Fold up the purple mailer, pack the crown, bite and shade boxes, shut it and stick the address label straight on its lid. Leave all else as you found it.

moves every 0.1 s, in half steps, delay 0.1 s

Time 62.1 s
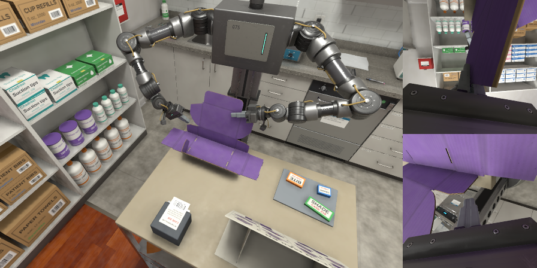C546 R484712477570572507431564533000e410618512 L538676453411533532459475412003e658632417

R503506434505500511500e527494436
R493502427507502515500e529484433
R503502428506502519500
R523500436508500521500
R538500444510502523500
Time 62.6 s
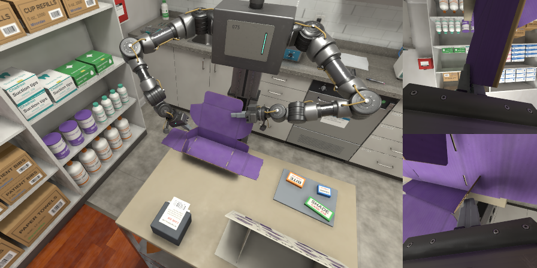C546 R487713460560579511424554536000e418617496 L538676453411533532459475412003e658632418

R551500455510502523500
R558500468508502523500
R562500484507500525500
R559500498508500523500
R543500510506502517500
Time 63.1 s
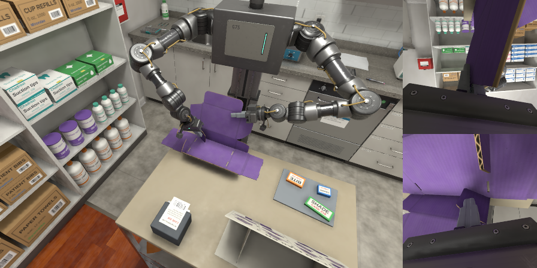C546 R502713451542589517414533540000e433615476 L538676453411533532459475412003e658632418

R526500519505502511500
R512500515502500504500
R502498504502500500500
R484484476502510502500e498480498
R469466451503524506500e492464501
